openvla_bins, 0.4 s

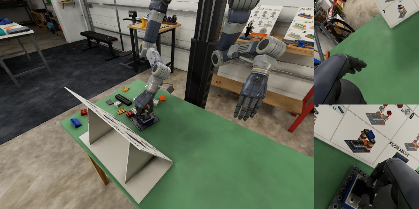R -59 58 758, 2 77 63, -79 40 -47, 6, tips 17 32 107, 18 62 108, 6 44 74, -10 40 66, -21 39 59. L 341 10 605, 2 77 63, 56 -53 63, 96, tips 15 12 123, 21 -106 124, 4 -106 125, -13 -107 122, -28 -104 102. Base. Camera 563, -2 -77 -63

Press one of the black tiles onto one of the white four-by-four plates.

129 133 135 129 129 127 0 129 133 125 129 122 125 128 128 127 128 128 127 128 128 127 128 128 128 128 128 128 255 128 128 128 128 128 128 128 128 128 128 128 128 128 128 128 128 128 128
